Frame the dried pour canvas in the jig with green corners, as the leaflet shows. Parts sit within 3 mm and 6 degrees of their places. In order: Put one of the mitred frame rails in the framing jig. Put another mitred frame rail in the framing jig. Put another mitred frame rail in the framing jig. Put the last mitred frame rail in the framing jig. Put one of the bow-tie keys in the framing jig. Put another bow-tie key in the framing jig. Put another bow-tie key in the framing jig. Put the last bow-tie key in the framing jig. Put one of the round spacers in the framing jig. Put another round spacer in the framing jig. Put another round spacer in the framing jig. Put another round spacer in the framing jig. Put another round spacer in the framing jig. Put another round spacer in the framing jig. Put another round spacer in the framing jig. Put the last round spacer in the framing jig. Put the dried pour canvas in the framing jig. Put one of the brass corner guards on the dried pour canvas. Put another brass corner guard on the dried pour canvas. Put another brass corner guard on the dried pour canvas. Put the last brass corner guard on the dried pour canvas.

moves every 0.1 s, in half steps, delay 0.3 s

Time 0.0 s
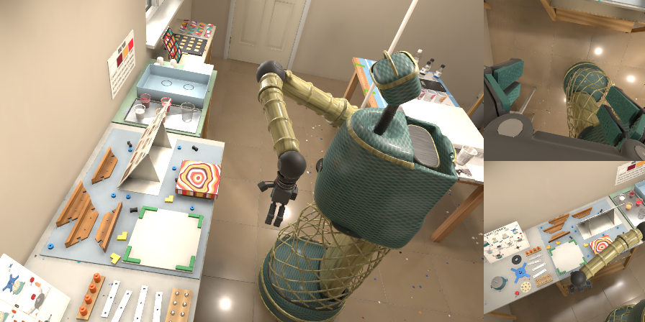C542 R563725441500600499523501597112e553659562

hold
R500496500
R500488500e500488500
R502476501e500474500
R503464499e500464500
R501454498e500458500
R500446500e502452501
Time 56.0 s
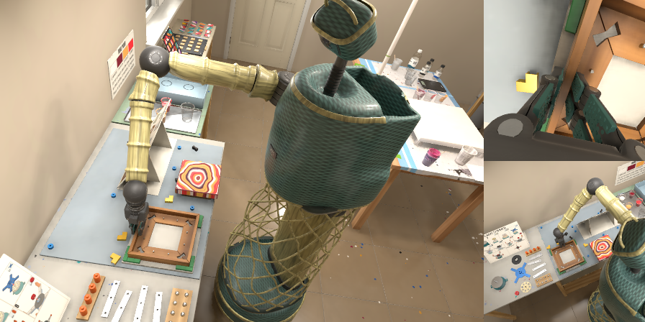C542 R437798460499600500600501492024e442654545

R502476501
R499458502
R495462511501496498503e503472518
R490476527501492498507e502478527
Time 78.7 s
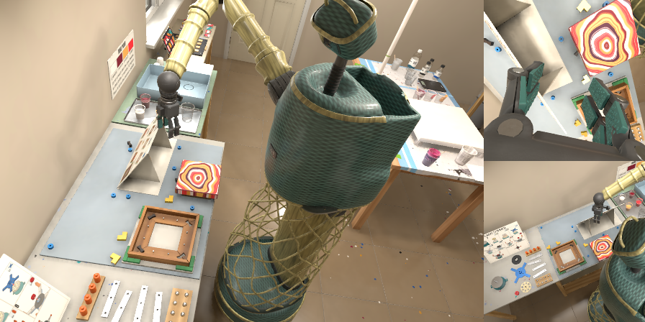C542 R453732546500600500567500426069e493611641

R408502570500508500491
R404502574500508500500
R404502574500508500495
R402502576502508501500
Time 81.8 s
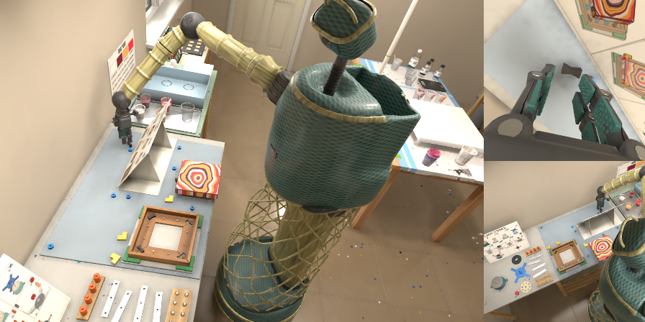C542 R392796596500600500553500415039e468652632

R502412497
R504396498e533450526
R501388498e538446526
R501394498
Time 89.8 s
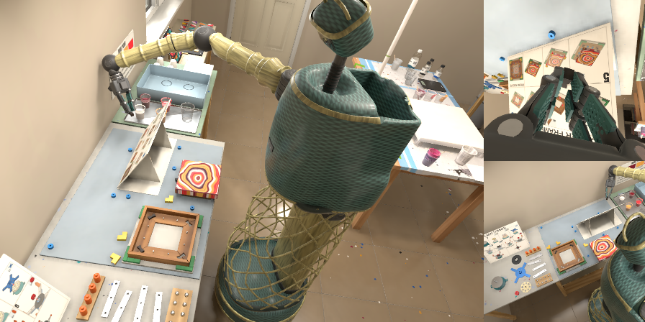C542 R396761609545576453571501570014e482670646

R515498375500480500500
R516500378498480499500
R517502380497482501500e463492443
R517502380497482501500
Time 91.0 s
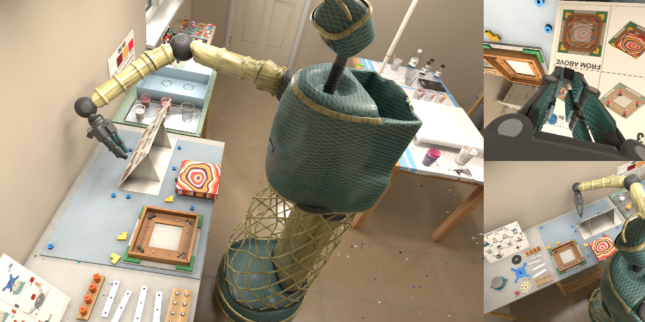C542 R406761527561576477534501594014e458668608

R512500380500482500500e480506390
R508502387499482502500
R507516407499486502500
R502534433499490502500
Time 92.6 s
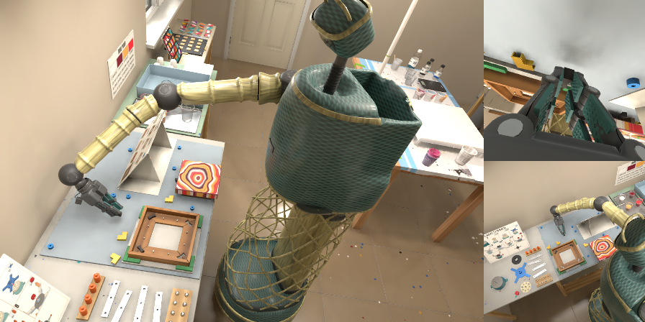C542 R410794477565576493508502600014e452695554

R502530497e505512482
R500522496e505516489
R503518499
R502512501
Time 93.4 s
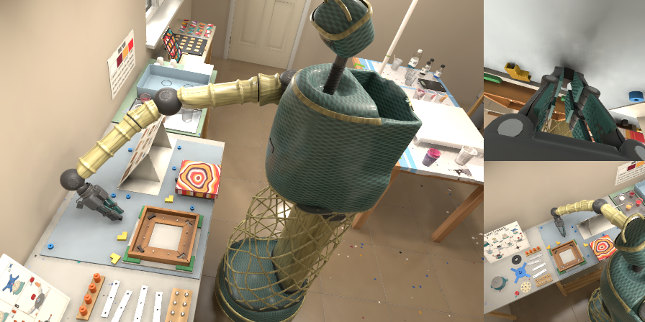C542 R410801477565576493508502600014e453700550

R500500500
hold
hold
R500494500
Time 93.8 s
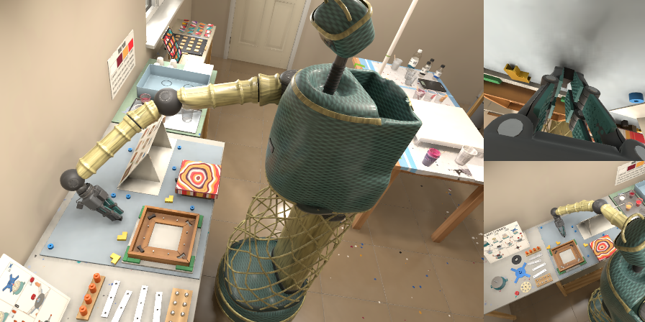C542 R410802477565576493508502600014e453700550

R500474500
R500456500502502501500
R502462501501514506500
R504478500501528513505
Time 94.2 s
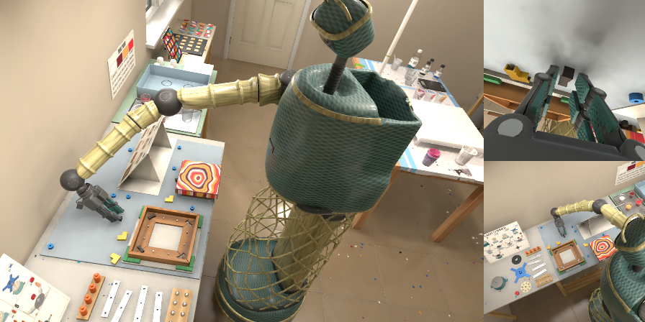C542 R410801477565576493508502600028e453700550

R504490505506548520500
R503496507510564525505e495434598
R505498508513570527500
R506498506516572527503
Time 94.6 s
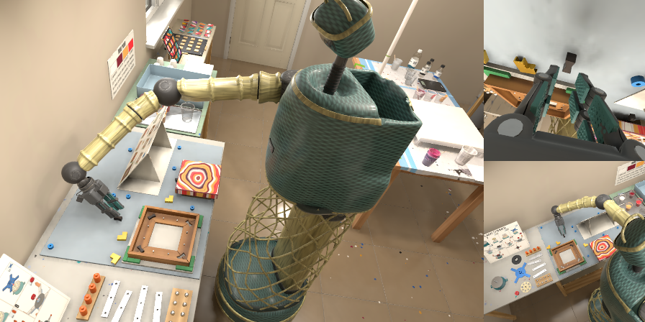C542 R410794477560579488519501598031e451692560

R506500506520572525500
R505498508523568519503e497400482
R505498508525566516500
R505498508527566513503
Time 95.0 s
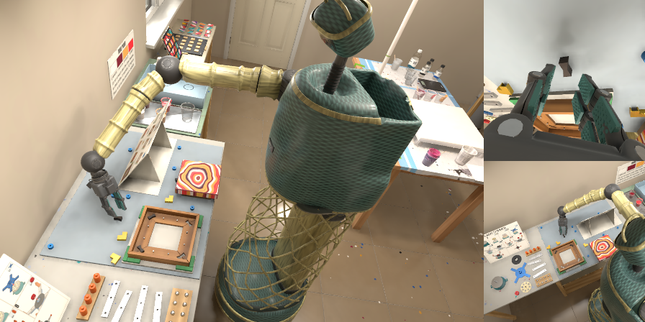C542 R411794478532591473564500577039e450676577

R506498509530566509500
R505498510532568506500e514416376
R504504509527558503500e516444389
R502512504519538500500e510480424
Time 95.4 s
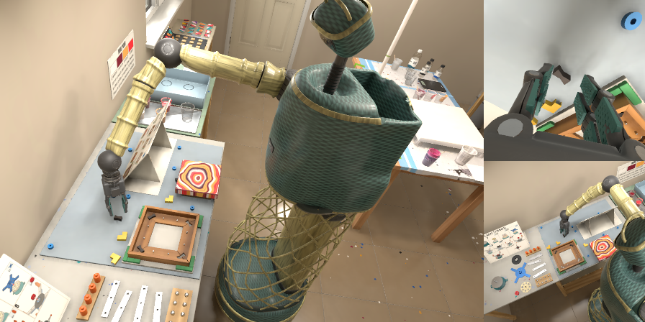C542 R412794480507598481593500536045e450654568

R501512503512520500500e504500460
R499506502e502502482
Re500502496
hold
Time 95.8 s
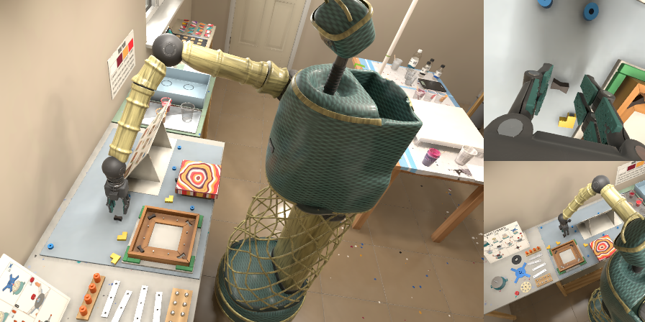C542 R413795482500600498600500495045e453642547

hold
hold
hold
R500502500
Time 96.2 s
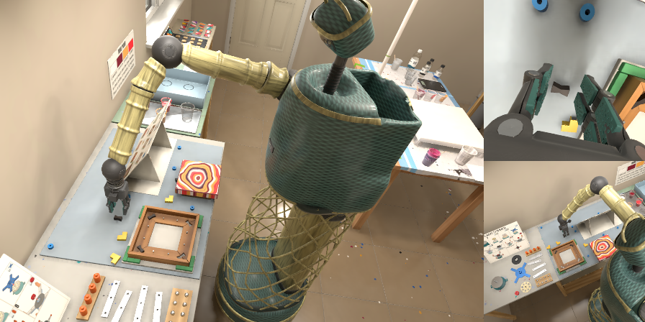C542 R413796482500600500600500492045e453642545

hold
hold
hold
Re496508510
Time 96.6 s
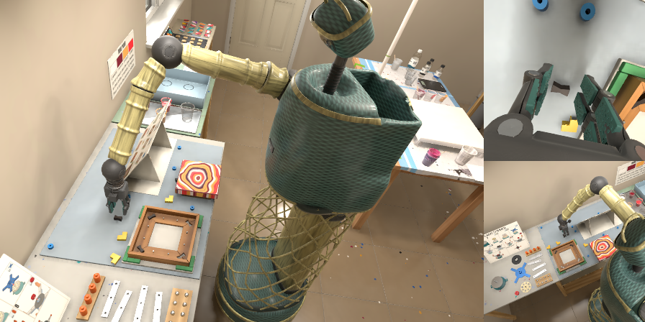C542 R412796482500600500600500492045e453643545

Re492520535
R502500501e490530550
Re490536550
Re490542553
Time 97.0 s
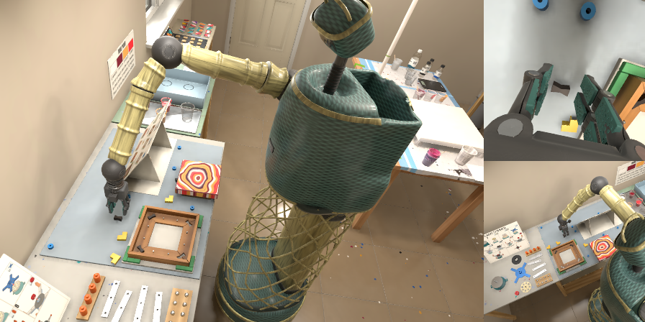C542 R412796482500600500600500492045e453643546

Re493540552
hold
Re498512511
hold
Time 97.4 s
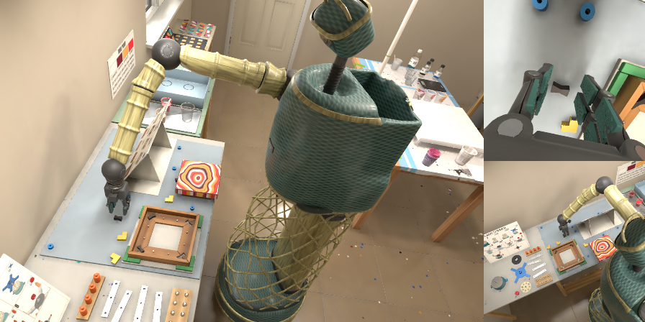C542 R413796482500600500600500492045e451651557

hold
hold
R499512497501502498500
R499524494501504498500
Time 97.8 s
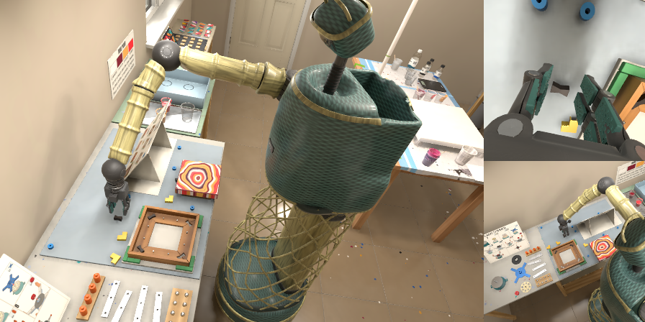C542 R413796482500600500600500492045e450654561

R499530494500504500500
R501526498
R500514500
hold
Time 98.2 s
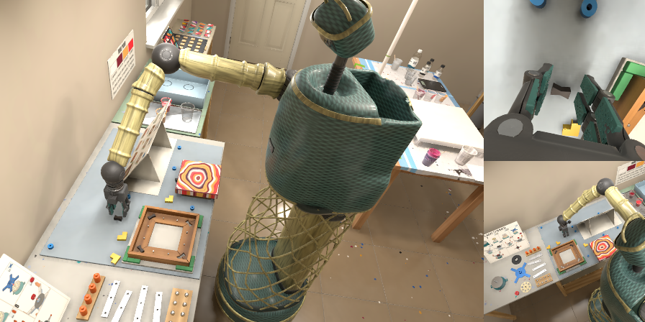C542 R412799481501600500600499490045e450657560

hold
R503500499500500500460
R503500499500500500460
R500500500500500500460
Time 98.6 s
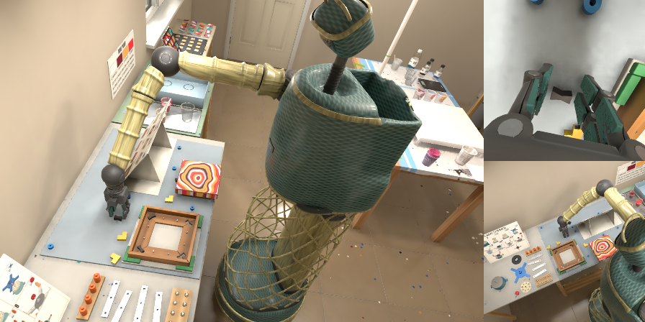C542 R412802481500600500599500489045e450659559

R500500500500500500490
R500500500500500500490
R501500498500500500490
hold
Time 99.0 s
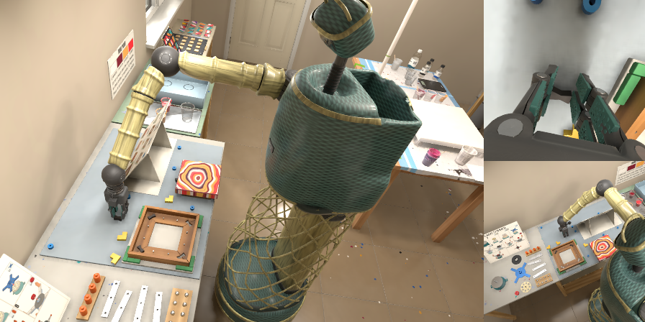C542 R412802481500600500599500489031e450659559

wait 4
R500472500
R503446499
R508430495500498500500
R522432488501492498500
R546452472503484499500
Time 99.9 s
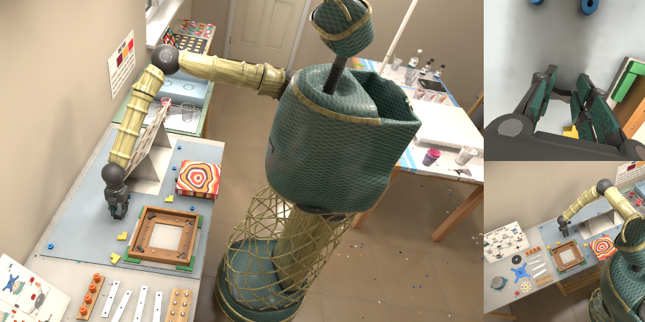C542 R412798481500600500599500489031e450658559

R573480456506476499500e506466457
R595494444507470500500
R604496436506466502500
R610500435506462502500
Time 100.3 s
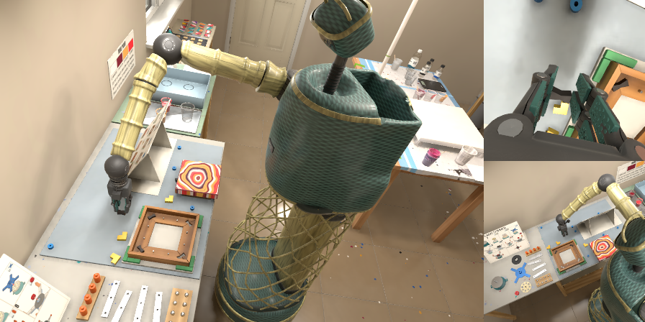C542 R420787477500600501600500498031e451647560

R609500436506462502500
R607500435506464502500
R608500434506464502500
R611500433506464502500e529486402
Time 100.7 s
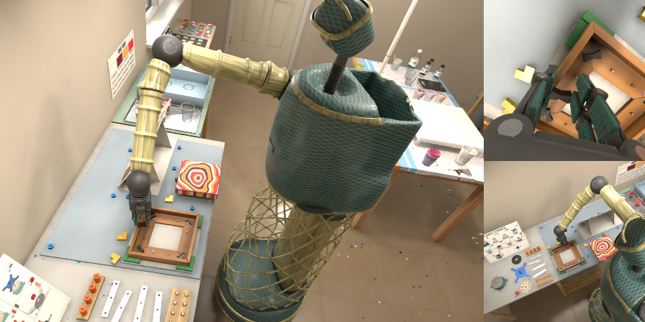C542 R443786463498600506597501525031e453642545

R606500437505464503500e533486403
R594502446505470503500
R573508456503476502500
R546520472502484501500
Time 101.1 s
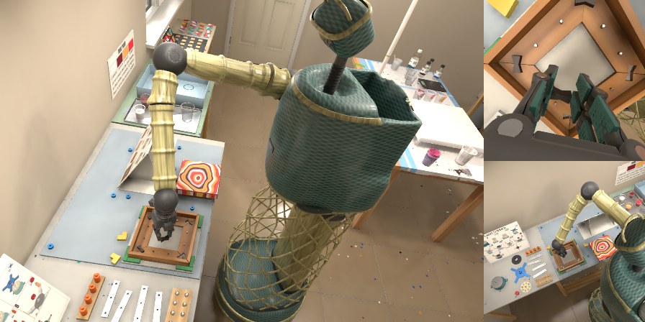C542 R467786448494599509586501551031e458638525

R523530486500492500500
R509522494
R501508498
hold
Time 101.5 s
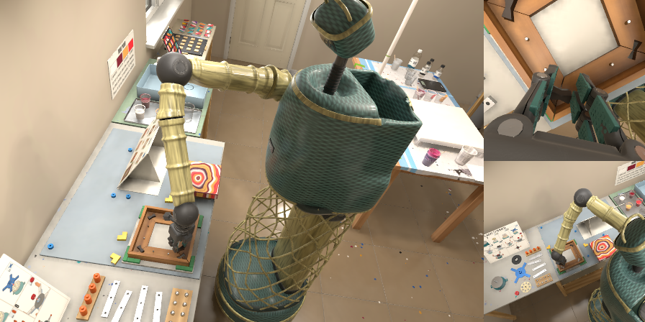C542 R481789440490599511577501564031e463639509

hold
R501512498503500502500
R500524496506502502500
R502526497506502502500
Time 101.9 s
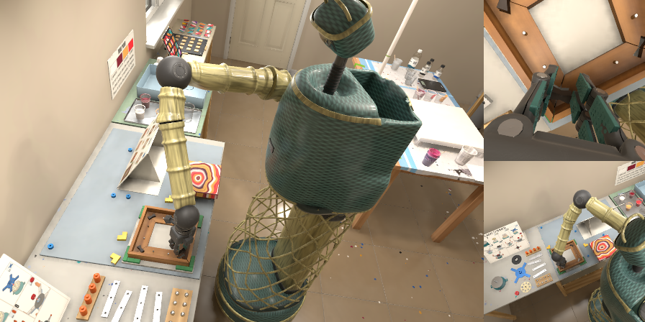C542 R482791439490599510576501565031e463642508

R501518498
R503510499
R504502498498500499500
R503506499493500493500
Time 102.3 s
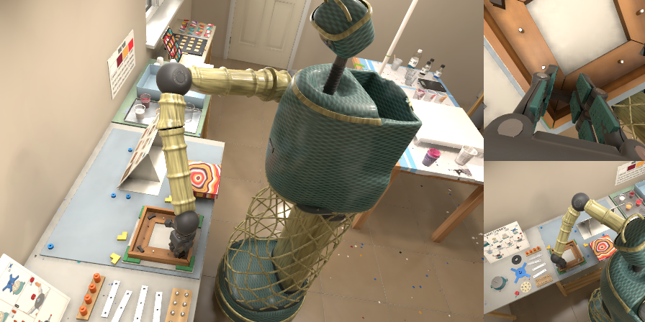C542 R482795438490599514577499564031e464645504

R499508502486500489500
R495508504484500488500
R497506505484500488500
R498504503491500492500
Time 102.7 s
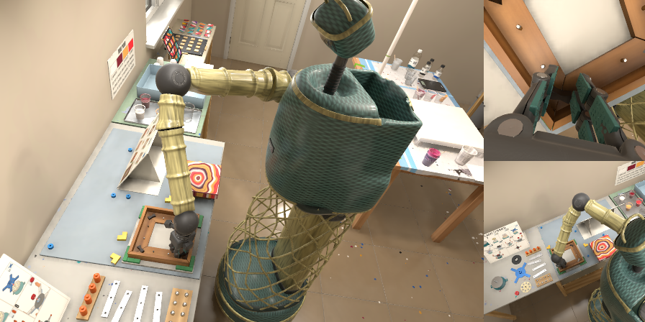C542 R482797438493599510577499564031e463647505

hold
hold
hold
R499508502498500499500
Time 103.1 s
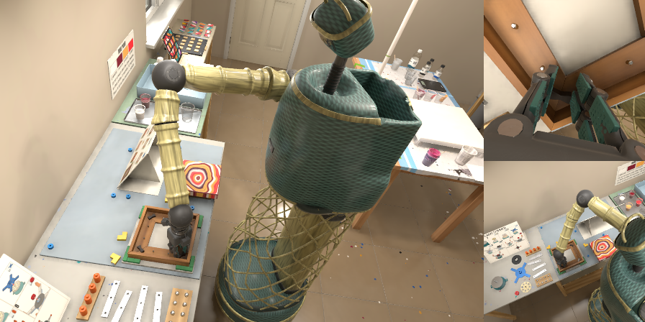C542 R481798439500600502577499564031e459650515

R499514502498502499500
R499510502498502499500
R498508499500502500510
R498508499502500501506
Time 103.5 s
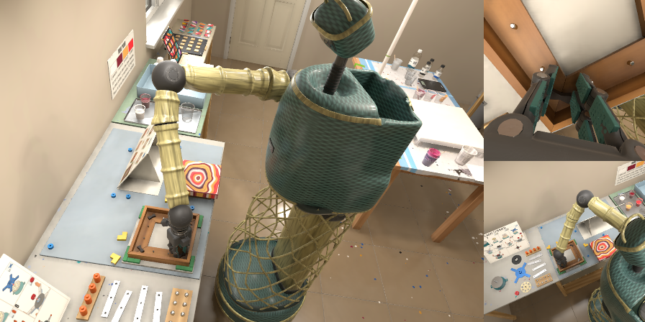C542 R481799439500600501577499564031e458651516

R498508499502500501500
R500502500
R502498501
R502478501
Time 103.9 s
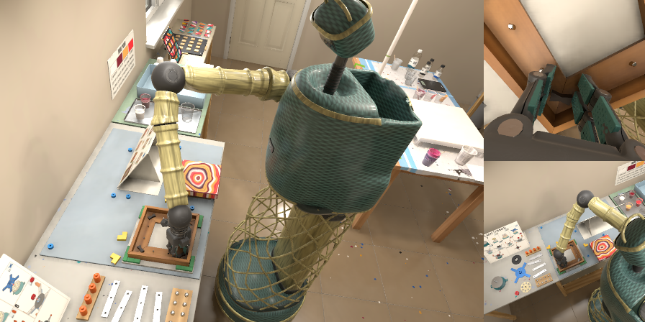C542 R481800439501600501577499563037e458652516

R499456502
R497446508500498500500
R497450519500496500500
R492470547500490500500
